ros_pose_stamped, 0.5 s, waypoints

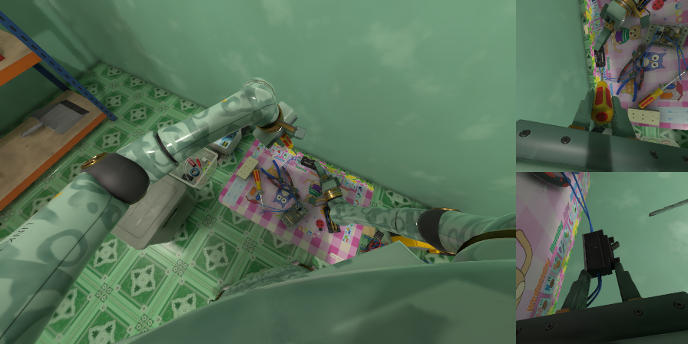R 527 -350 351, 100 0 -7, 7 34 94, 38. L 569 -186 561, 5 -45 -89, -36 82 -44, 25. Camera 298 -17 1013, 38 -11 -92, -29 -96 0
right_pose: {position: {x: 0.5274, y: -0.3496, z: 0.3505}, orientation: {x: 0.421, y: 0.598, z: 0.392, w: 0.558}}
right_gripper: {position: 0.0381}
left_pose: {position: {x: 0.5691, y: -0.1865, z: 0.5612}, orientation: {x: 0.186, y: -0.955, z: 0.232, w: 0.019}}
left_gripper: {position: 0.0253}

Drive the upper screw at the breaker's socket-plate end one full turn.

right_pose: {position: {x: 0.5214, y: -0.3532, z: 0.3487}, orientation: {x: 0.449, y: 0.592, z: 0.389, w: 0.545}}
right_gripper: {position: 0.0284}
left_pose: {position: {x: 0.5689, y: -0.1861, z: 0.5615}, orientation: {x: 0.661, y: -0.713, z: 0.187, w: 0.138}}
left_gripper: {position: 0.0154}
